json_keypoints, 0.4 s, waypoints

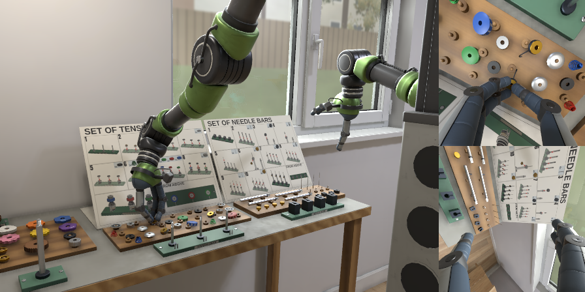R 456 -266 256, 69 -8 -72, 72 4 69, 126, tips 0 -75 146, 12 74 147, -12 74 147. L 527 315 34, -7 -10 -99, -45 89 -6, 0, tips 0 8 146, 12 -10 147, -12 -7 147. Base. Camera -420 669 423, 84 -50 -19, -51 -86 2
{"right": {"points": [373.4, -256.4, 342.4, 403.4, -269.0, 205.7, 509.0, -263.7, 306.5], "thumb": [0.0, -74.9, 145.6], "index": [11.5, 73.7, 146.7], "middle": [-11.5, 73.7, 146.7]}, "left": {"points": [535.2, 327.6, 153.3, 522.5, 324.3, 33.6, 531.4, 306.5, 34.8], "thumb": [0.0, 8.0, 145.6], "index": [11.5, -9.7, 147.3], "middle": [-11.5, -7.4, 147.1]}, "base": [0.0, 0.0, 0.000]}

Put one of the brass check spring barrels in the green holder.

{"right": {"points": [373.9, -256.2, 342.3, 403.9, -268.8, 205.6, 509.5, -263.5, 306.4], "thumb": [0.0, -74.8, 145.6], "index": [11.5, 73.6, 146.8], "middle": [-11.5, 73.6, 146.8]}, "left": {"points": [535.9, 328.7, 164.7, 523.2, 325.3, 45.0, 532.1, 307.4, 46.2], "thumb": [0.0, 2.1, 142.1], "index": [11.5, -2.9, 144.1], "middle": [-11.5, -2.7, 144.3]}, "base": [0.2, -0.1, 0.000]}
